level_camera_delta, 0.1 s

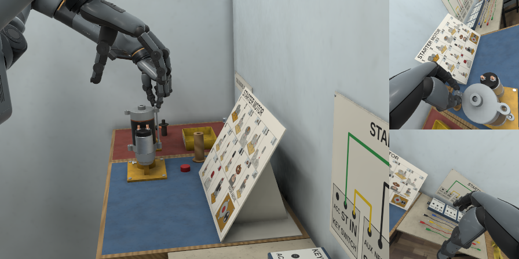R -120 175 868, 0 100 0, 100 0 -6, 96, tips 17 -13 122, 29 106 123, 6 107 125, -18 107 121. L -136 397 1528, 2 100 0, -79 1 61, 1, tips 17 -34 124, 25 -61 125, 6 -43 74, -13 -40 67. Base. Camera 1461, -1 31 95, 100 5 0

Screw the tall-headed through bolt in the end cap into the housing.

R501500501 L502501498500546500499t502486494i499515493m500500497r500500497 B500500500
